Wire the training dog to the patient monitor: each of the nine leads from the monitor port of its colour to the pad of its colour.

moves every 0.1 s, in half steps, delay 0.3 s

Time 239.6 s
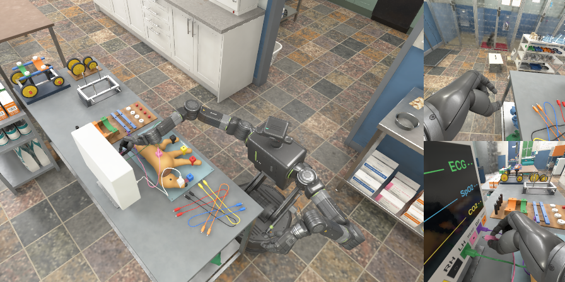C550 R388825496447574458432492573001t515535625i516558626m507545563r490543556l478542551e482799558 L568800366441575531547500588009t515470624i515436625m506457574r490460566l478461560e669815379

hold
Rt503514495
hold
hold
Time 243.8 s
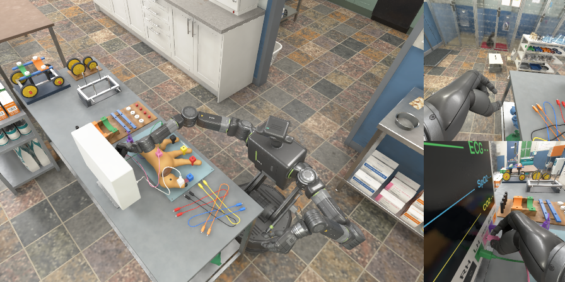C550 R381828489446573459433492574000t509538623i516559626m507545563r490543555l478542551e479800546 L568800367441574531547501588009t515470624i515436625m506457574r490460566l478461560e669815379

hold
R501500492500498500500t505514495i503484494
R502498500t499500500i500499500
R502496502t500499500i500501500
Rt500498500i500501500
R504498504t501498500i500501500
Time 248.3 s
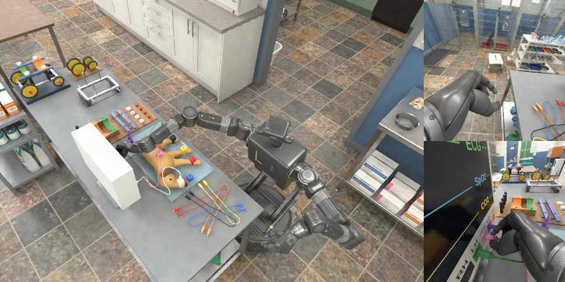C550 R381829489445573460434491574000t511537623i516558626m507545562r490543556l478542551e479801547 L568800367441574531547501588009t515470624i515436625m506457574r490460566l478461560e669815379

hold
R499502484
R503502484
R501502482
R497502480
R495500478
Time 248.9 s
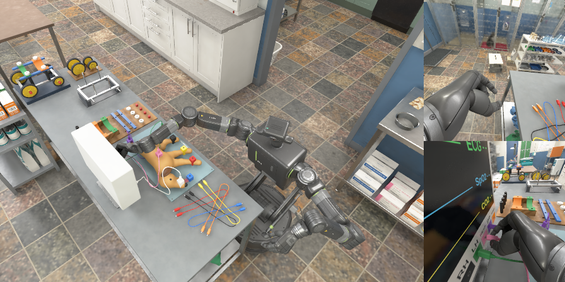C550 R381829489445573460434491574000t510537623i516558626m507545562r490543556l478542551e479801547 L568800367441574531547501588009t515470624i515436625m506457574r490460566l478461560e669815379

R494498476
R492498476
R493498478t511525489
R493500480t510525489i505472486
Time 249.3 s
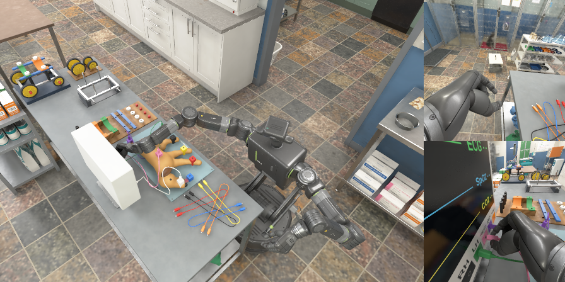C550 R381829489445573460434491574000t509538623i516558626m507545562r490543556l478542551e479801546 L568800367441574531547501588009t515470624i515436625m506457574r490460566l478461560e669815379

R493504480498496500500
R495508480
R495510480
R497508478
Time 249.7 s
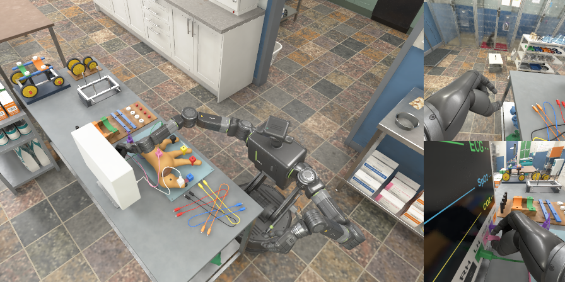C550 R381829489445573460434491574000t507538622i516558626m507545562r490543556l478542551e479800545 L568800367441574531547501588009t515470624i515436625m506457574r490460566l478461560e669815379

hold
R497506478
R495504480
hold
hold
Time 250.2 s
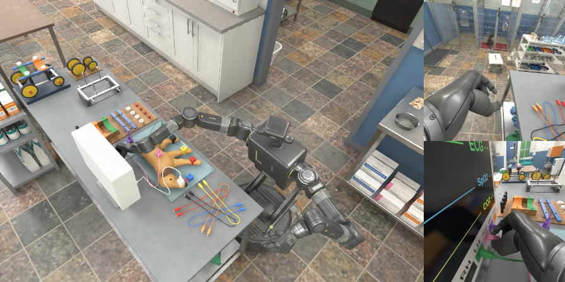C550 R381829488445573460434491575000t507539622i516559626m507545562r490543556l478542551e479801545 L568800367441574531547501588009t515470624i515436625m506457574r490460566l478461560e669815379

R504500494500498500500t510523491i505473487
R510498507500500500500t510521492i505474489
R515498515t509520493i504476490
R519498517t507520493i504477490
R519496517t505520493
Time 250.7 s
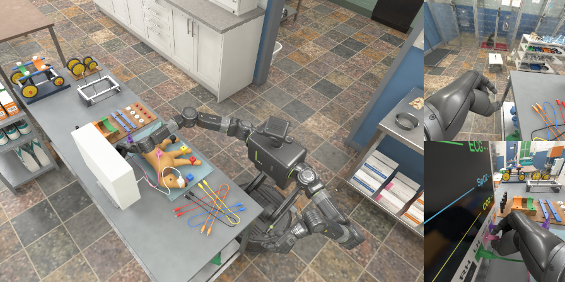C550 R381829489445573460434491574000t508538623i516559626m507545562r490543556l478542551e479800545 L568800366441574531547501588009t515470624i515436625m506457574r490460566l478461560e669815379

R515494513t505520493i504478491
Rt506519493i504479492
Ri503480492
Rt507519493
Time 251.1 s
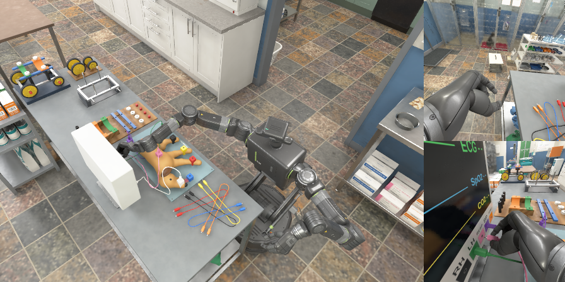C550 R384829491445573460434491574000t509537623i516558625m507545562r490543556l478542551e479801551 L568800366441574531547500588009t515470624i515436625m506457574r490460566l478461560e670815379

Rt509518494i501482492
hold
hold
hold
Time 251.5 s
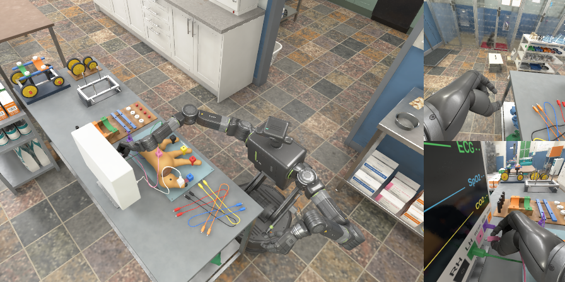C550 R384829492445573460434491574000t507537623i516557626m507545562r490543556l478542551e480801552 L568800366441574531547500588009t515470624i515436625m506457574r490460566l478461560e669815379

R502498502
hold
Rt510518493
R504492504e502492502
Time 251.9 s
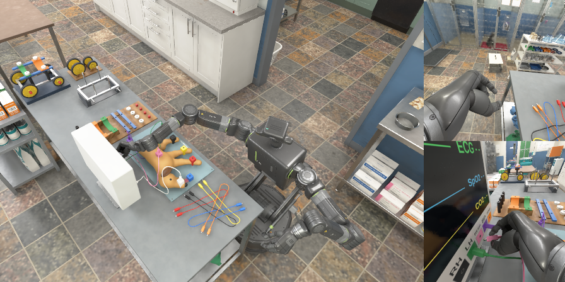C550 R384829492445573460434491574000t508538623i520556626m507545562r490543556l478542551e480801552 L568800366441574531547500588009t515470624i515436625m506457574r490460566l478461560e669815379

R513478511e505486512
R523458519
R536438526
R552428523
R570430505
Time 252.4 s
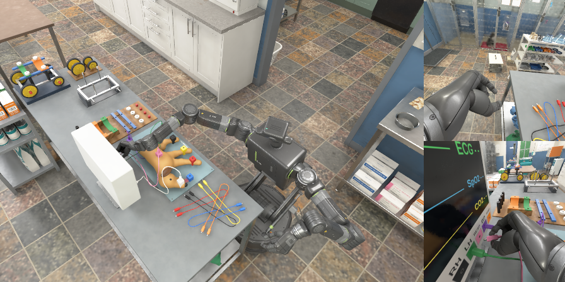C550 R385828492445573460434491574000t508538623i520556626m507545562r490543556l478542551e480799553 L568800366441574531547500588009t515470624i515436625m506457574r490460566l478461560e669815379

R585444478498500498500t511517494
R589472446
R585502424498500498500
R578524411e491486456
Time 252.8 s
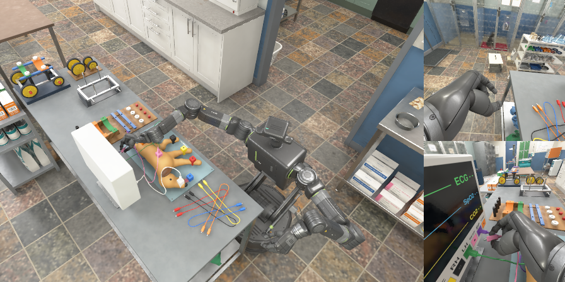C550 R394815496445573460434491574000t508539622i521556626m507545562r490543556l478542551e483796560 L568800366441574531547500588009t515470624i515436625m506457574r490460566l478461560e670815379

R572534409498498498500
R570536409498498496500t512518494
R570538409
R568538407498500498500
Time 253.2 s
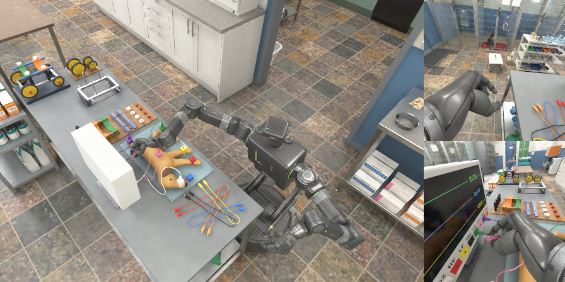C550 R411814483445573459434493575000t508538623i521557626m507545562r490543556l478542551e482793556 L568800366441574531547500588009t515470624i515436625m506457574r490460566l478461560e669815379

R566538410498500498500
R566538410
R566538410498498498500e502498410
R564538410
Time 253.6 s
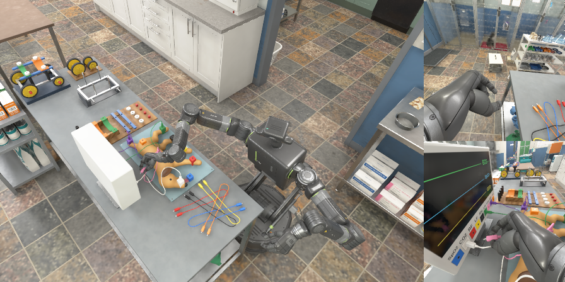C550 R425821465447573458433494574000t509538623i521557626m507545562r490543556l478542551e480792543 L568800366441574531547500588009t515470624i515436625m506457574r490460566l478461560e669815379

R558540410498500498500
R552546406498500496500
R538552405
R514558409498498498500t512519493
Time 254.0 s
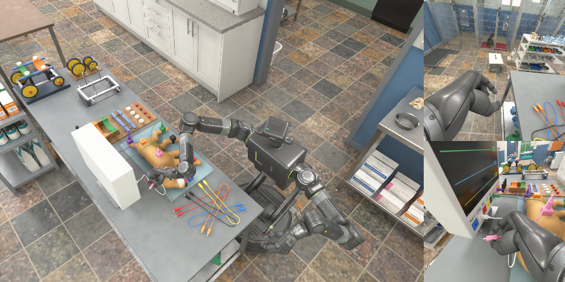C550 R438829446447573456433496574000t510538623i521557626m507545562r490543556l478542551e480793526 L568800366441574531547500588009t515470624i515436625m506457574r490460566l478461560e669815379

R488564415496498498500
R461570426
R448572443
R458564467
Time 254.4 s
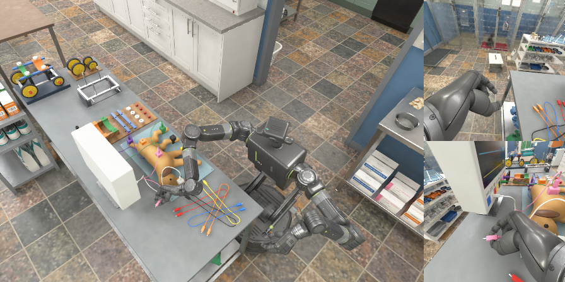C550 R446840427449574456433498574000t510538623i521557626m507545562r490543556l478542551e484798506 L568800366441574531547500588009t515470624i515436625m506457574r490460566l478461560e669815379

R475550486
R490532499
R496518502
hold
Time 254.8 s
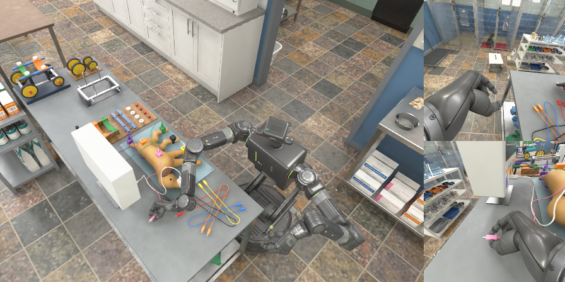C550 R438854414450574455433499574000t512537624i521558626m507545562r490543556l478542551e489808494 L568800366441574531547500588009t515470624i515436625m506457574r490460566l478461560e669815379

hold
hold
Rt505513495i499485494
R500500504498498498500t501503499i499497499
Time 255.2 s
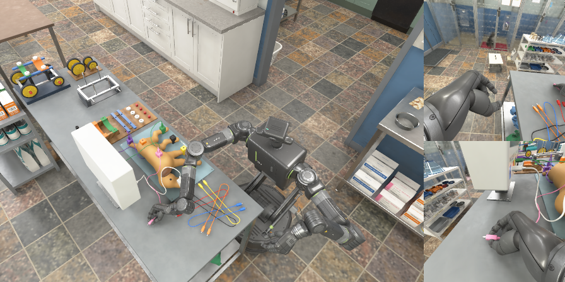C550 R437859413449573454433499574000t513537624i521558626m507545562r490543556l478542551e489810492 L568800366441574531547500588009t515470624i515436625m506457574r490460566l478461560e669815379

Rt500499500i500501500
R500498504t500498500
R500490502t499498500i500500499
R502480504t499497500i500501499
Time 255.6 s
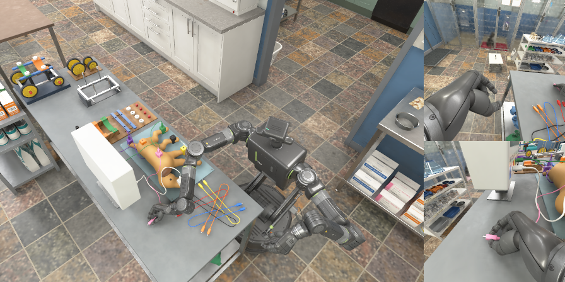C550 R437859413450573454432500573000t514537624i520559626m507545562r490543556l478542551e489810493 L568800366441574531547500588009t515470624i515436625m506457574r490460566l478461560e669815379

R506468506t500493500i499506499m500499503r500499502l500499501
R515464509t501492501i497507500m500498507r500500504l500500503
R529466512i497505500m500498507r500499504l500499503
R539470516i497502500m500500506r500499503l501498506
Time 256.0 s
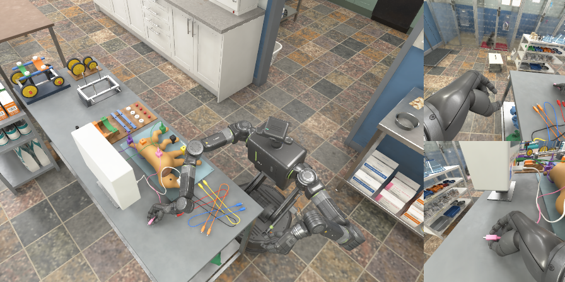C550 R437858413450573453432500573004t513534624i520561626m507545562r490543556l478542551e489810493 L568800366441574531547500588009t515470624i515436625m506457574r490460566l478461560e669815379

R531480512t501499500i498500500m499501505r500497504
Ri498500500r500498504l500500503
Rm500500502l500500502
Rm500500501r500500502
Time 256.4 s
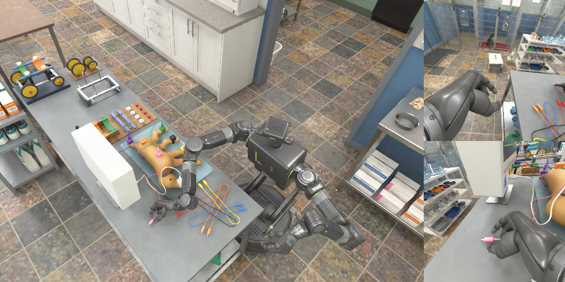C550 R442852415450573453432500573014t514527625i517568626m507543570r490542561l478540555e488805496 L568800366441574531547500588009t515470624i515436625m506457574r490460566l478461560e670815379

hold
Rr500500501
hold
hold
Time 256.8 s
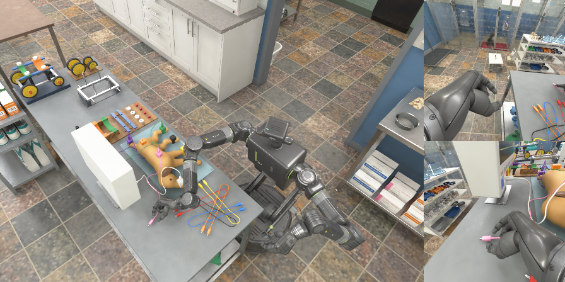C550 R443851416450573453432500573014t515526624i515568626m506543574r490540565l478539559e487805497 L568800366441574531547500588009t515470624i515436625m506457574r490460566l478461560e669815379

hold
R499476508500494500500t500502500i500498500
R499454512500486502500t501508498i501491498m500500499r500501499l501500499
R499456520498478502500t500502499i500497499m500500501r500501501l501500500
R500480524498470502500t501508498i501492498m500500499r500500499l500500499
R497506522498468500500t499498501i499502501m500500501r500500501l500500501
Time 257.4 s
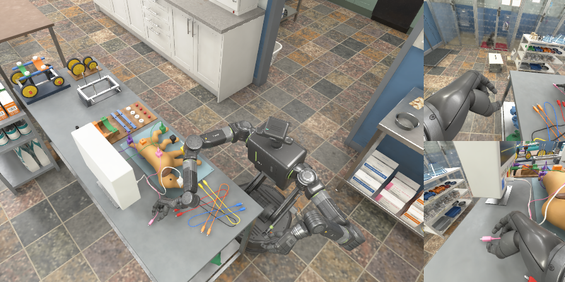C550 R443850416451573453431500572014t515527624i515567626m506543574r490540566l478539559e487804497 L568800366441574531547500588009t515470624i515436625m506457574r490460566l478461560e669815379

R495520514498472500500t500502500i500498500m500501500r500500499l500499500
R494526504500482500500t499496501i499504501m500500501r500500501l500500501
R494526498500492500500
R496520494
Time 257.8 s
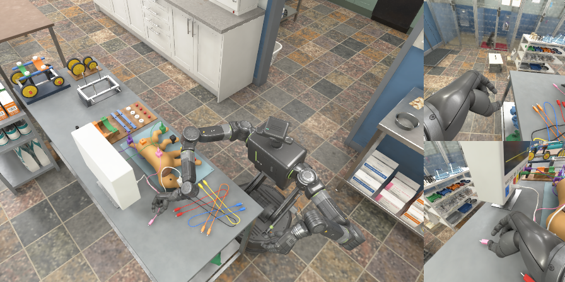C550 R443845419460572444419500559004t516533623i516561624m506543573r490540565l479539559e483801509 L568800366441574531547500588009t515470624i515436625m506457574r490460566l478461560e669815379

R498514496
hold
hold
hold
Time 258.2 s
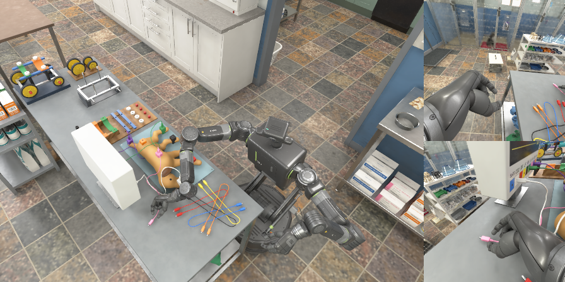C550 R442851418464572441414500552009t515530624i515564625m506543574r490540566l478539560e481804511 L568800366441574531547500588009t515470624i515436625m506457574r490460566l478461560e670815379

R481516489498500502500
R464532476496500502500
R467540478
R483530489
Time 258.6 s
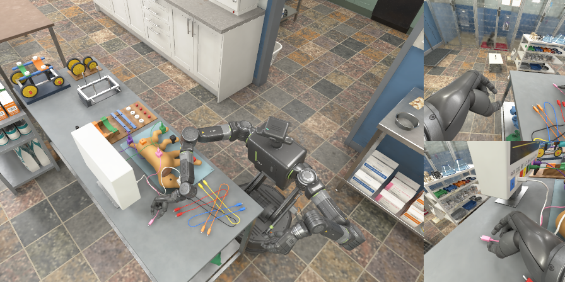C550 R442851418464572441414500552009t515529624i515564625m506543574r490540566l478539560e481804511 L568800366441574531547500588009t515470624i515436625m506457574r490460566l478461560e670815379

R496520500
R502510504
R502504504
R500502502
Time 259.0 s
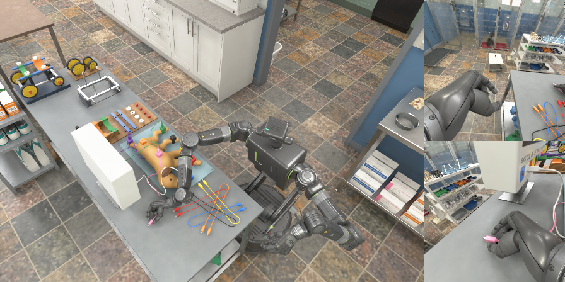C550 R436859414464571440414500552009t515529624i515564625m506543574r490540566l478539560e482809507 L568800366441574531547500588009t515470624i515436625m506457574r490460566l478461560e669815379

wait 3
R500498502t499504500i500496500
R500498504
Ri500495500
Rt499504500i500495500
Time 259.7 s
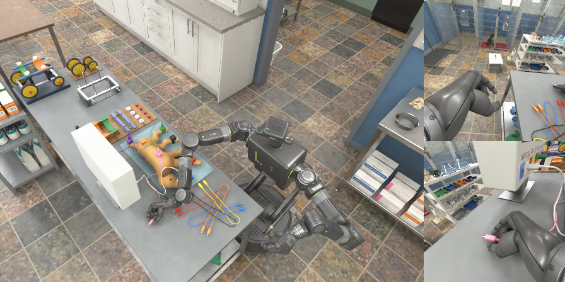C550 R437860414464571440414500552009t515530624i515564625m506543574r490540566l478539560e482810507 L568800366441574531547500588009t515470624i515436625m506457574r490460566l478461560e669815379

Ri500495500
R500494502t499500500i500498500
R500478502t500509497i502490496m500500499r500500499l501500499
R502456504t501519493i503482492m500500497r500500497l501500497
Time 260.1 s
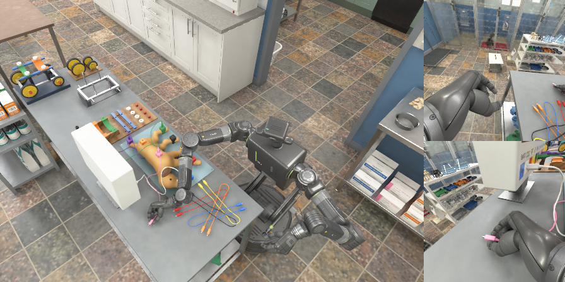C550 R437860414464571440414500552003t516533624i516559626m506543574r490540566l478539560e482810507 L568800366441574531547500588009t515470624i515436625m506457574r490460566l478461560e669815379

R507428510500502502500t501515495i502487495
R513410515500504502500t502511497i502491497m500500497r500500497l501500497
R521394521m500500497r500500497
R526388524502506500500m500500497r500500497l500500498
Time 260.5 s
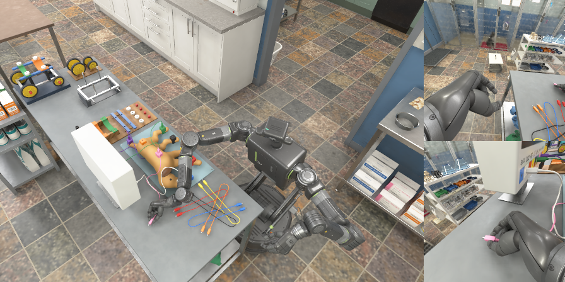C550 R437856414464571440414500552001t515534624i516557625m506543573r490540565l479539559e482808507 L568800366441574531547500588009t515470624i515436625m506457574r490460566l478461560e669815379

R530384528502506500500t501512496i501489496m500500497r500500497l500500498
R530386530502508500500t502514495i502487495m500500497r500500497l500500498
R528388534502506502500t502517494i502484494m500500497r500501497l500501498e513436517
R525390540502506502500t502519493i503482492m500500497l500501498e514442523
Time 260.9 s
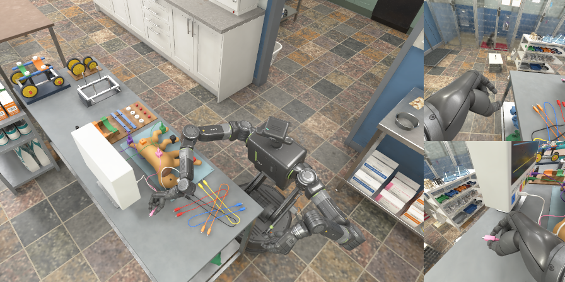C550 R440837418461571441416499554001t516534624i517557625m506544569r490540561l479539555e482798511 L568800366441574531547500588009t515470624i515436625m506457574r490460566l478461560e670815379

R514396555502506502500t502517494i502484493m500500497l500501498e508452538
R499408570502506500500t502510497i502491497r499501499e505460548
R477432586502506500500m500501498l500501499e498476564
R460456595502506500500r500501499e493494573
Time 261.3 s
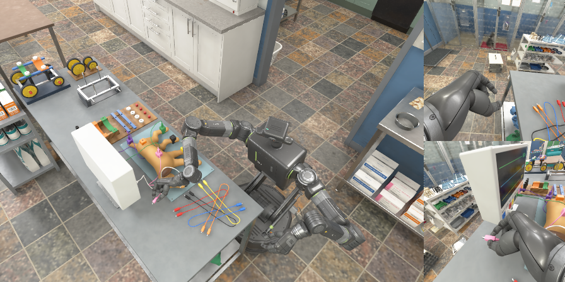C550 R446814424458571444418497558001t515535624i516557625m506544565r490541558l479540553e485786515 L568800366441574531547500588009t515470624i515436625m506457574r490460566l478461560e669815379

R444482602502508502500i501490496r500502499e489508581
R436500598500508502500
R434512598500506502500
R432520597502506500500
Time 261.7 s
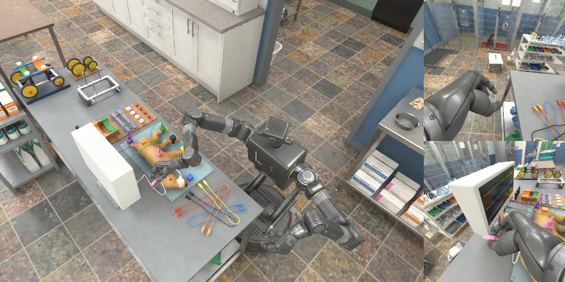C550 R443800440456572447421496561002t516534624i517558625m506545563r490541557l478541551e484781528 L568800366441574531547500588009t515470624i515436625m506457574r490460566l478461560e669815379

R430520597502506502500
R432520595502508502500
R432518595502508502500
R432518595502508502500
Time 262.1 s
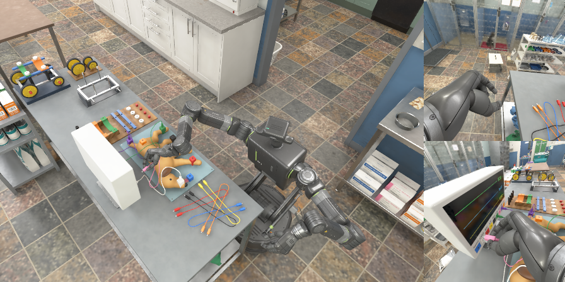C550 R429801460453572449424495565002t516534624i516558625m507545563r490543556l478542551e483785544 L568800366441574531547500588009t515470624i515436625m506457574r490460566l478461560e670815379

R430520593502506502500
R430524589502506502500e509520544
R425534583502506500500
R424544569500506500500t501511496i502489496
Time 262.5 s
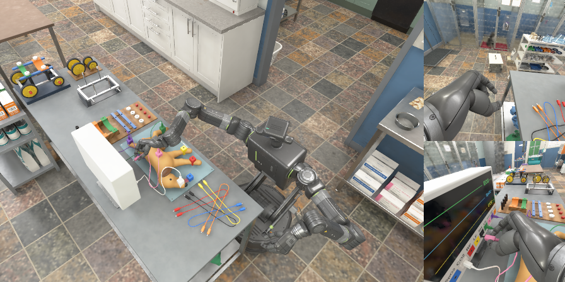C550 R415806479449572453427494568002t516534624i516558625m507545563r490543556l478542551e483791557 L568800366441574531547500588009t515470624i515436625m506457574r490460566l478461560e670815379

R422560541500506502500t501510497i502490497
R425572517502508502500t501512496i502488496
R445566492t501515495i502485494
R465550480t502517494i503483493
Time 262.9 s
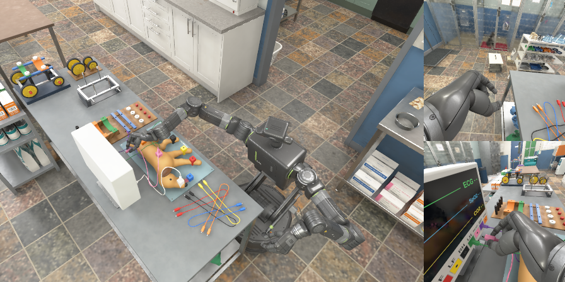C550 R400813495448573456430493571002t516534624i516557625m507545563r490543556l478542551e484796564 L568800366441574531547500588009t515470624i515436625m506457574r490460566l478461560e669815379

R483530481t502520493i504481492
R491514489t501513496i502488496
Rt501509497i499490496
hold
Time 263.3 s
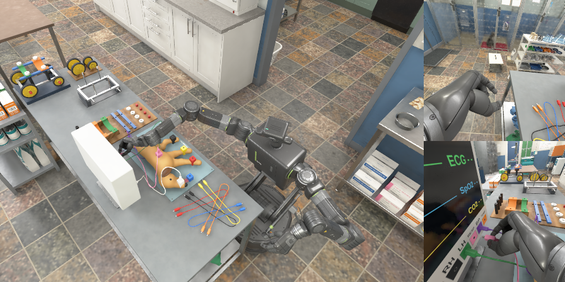C550 R387826495446573458432492573001t516535624i516557625m507545563r490543556l478542551e481800558 L568800366441575531547500588009t515470624i515436625m506457574r490460566l478461560e669815379

R502498500
Ri501490497
hold
hold
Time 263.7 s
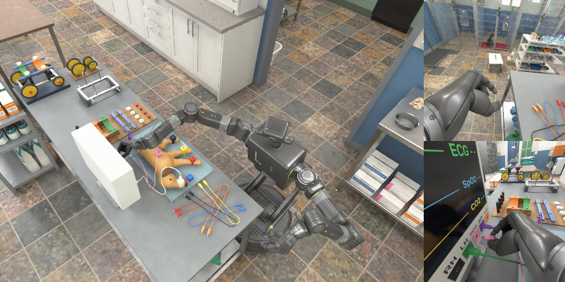C550 R386828494446573458432492573002t516535624i517558625m506545563r490543556l478542551e481800556 L568800366441574531547500588009t515470624i515436625m506457574r490460566l478461560e669815379

hold
hold
hold
R497498492500500502500
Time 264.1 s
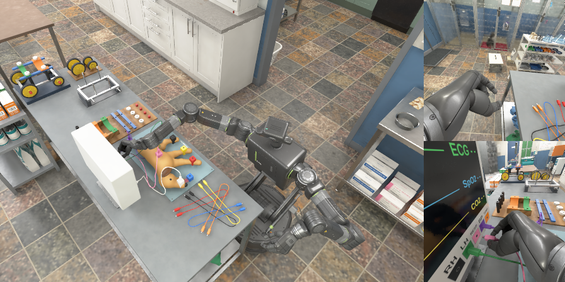C550 R386828494446573458432492573002t516534624i516558625m506545562r490543556l478542551e481800556 L568800366441574531547500588009t515470624i515436625m506457574r490460566l478461560e669815379

R491498487498500502500
R489498485
R491498491
R493496492
R494496494
R493498492
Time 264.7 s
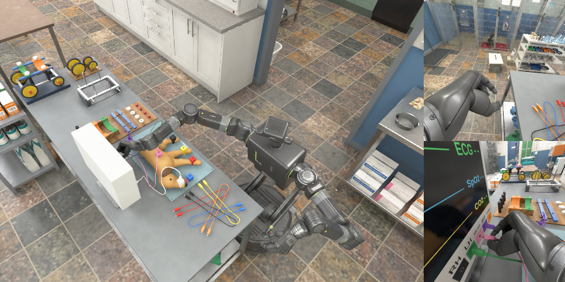C550 R384829492445572458433492573002t516534624i516558625m506545562r490543556l478542551e480800553 L568800366441574531547500588009t515470624i515436625m506457574r490460566l478461560e669815379

R493500490
Rt502512496i502487495
Rt503514495i503485494
Rt503517494i503482493
